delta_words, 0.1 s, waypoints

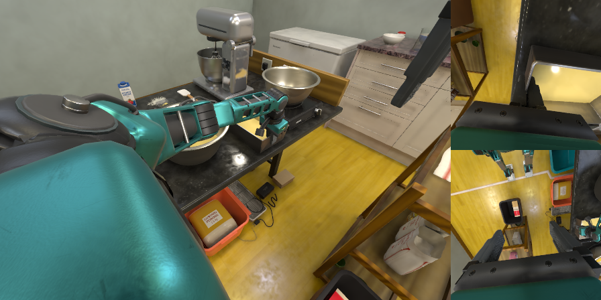R 215 85 136, 0 100 0, -62 0 79, 94. L 190 494 593, 14 97 20, -62 -7 78, 7. Camera 545, 0 68 73, 100 0 0

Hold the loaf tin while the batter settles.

R left 1 up 1 near 1 tipaway 0 L right 2 up 55 near 2 tipaway 1 ccw 1 close 7
